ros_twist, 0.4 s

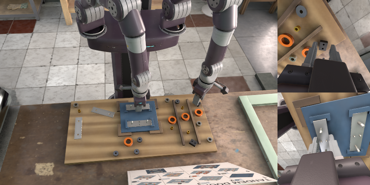R 355 2 48, -9 -2 -100, 100 0 -9, 29. L 344 294 52, 0 0 -100, -66 75 0, 35. Base. Camera 938 -75 899, -61 8 -79, 10 100 3

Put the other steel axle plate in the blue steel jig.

right_twist: {linear: {x: 0.005, y: 0.000, z: -0.004}, angular: {x: 0.04, y: -0.01, z: 0.00}}
right_gripper: {position: 0.000}
left_twist: {linear: {x: 0.000, y: 0.000, z: 0.000}, angular: {x: 0.00, y: 0.00, z: 0.00}}
left_gripper: {position: 0.035}
cmd_vel: {linear: {x: 0.000, y: 0.000}, angular: {z: 0.000}}
